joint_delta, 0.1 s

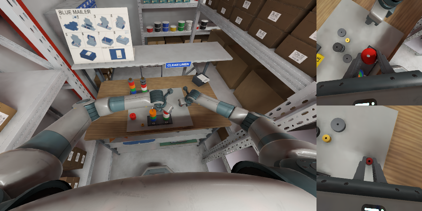R joints 40 40 -63 89 -143 61 39, 675 -265 34, 42 7 -90, 17 -98 0, 20. L joints 58 13 -84 106 -138 78 44, 546 -108 156, 29 -30 -91, -71 -70 0, 49. Torso joints 923. Base. Head -5 54. Camera 129 -8 799, 58 -5 -81, -9 -100 0

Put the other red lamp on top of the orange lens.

R501502501506501505502495 L486500493485485483495494 B500500500
